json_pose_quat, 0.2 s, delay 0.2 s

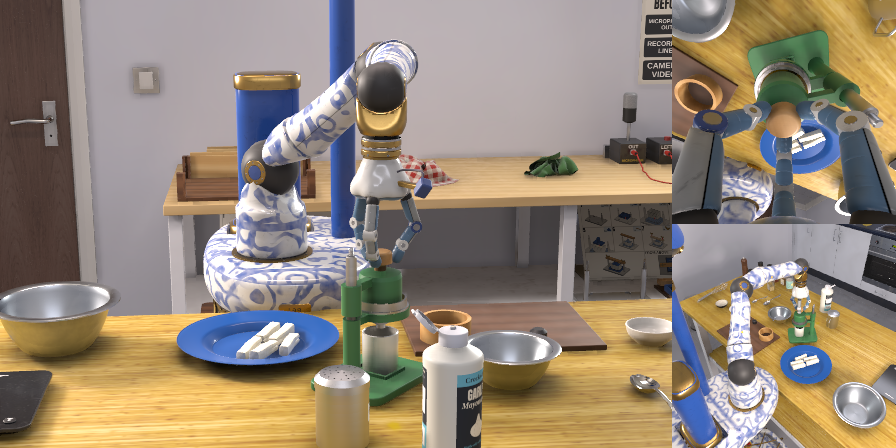R 569 158 200, 2 -1 -100, 11 -99 1, 30, tips 0 -23 146, 19 11 147, -20 12 146. Base. Camera 2168 -21 641, -97 7 -24, 7 100 -1
{"arm": {"position": [0.569, 0.158, 0.200], "rotation": [0.006, 0.998, 0.056, 0.009], "gripper": 0.030, "thumb": [0.000, -0.023, 0.146], "index": [0.019, 0.011, 0.147], "middle": [-0.020, 0.012, 0.146]}, "base": [0.000, 0.000, 0.000]}

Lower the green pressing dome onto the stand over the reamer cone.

{"arm": {"position": [0.566, 0.164, 0.226], "rotation": [0.006, 0.997, 0.078, 0.009], "gripper": 0.038, "thumb": [0.000, -0.028, 0.146], "index": [0.024, 0.014, 0.147], "middle": [-0.024, 0.014, 0.146]}}
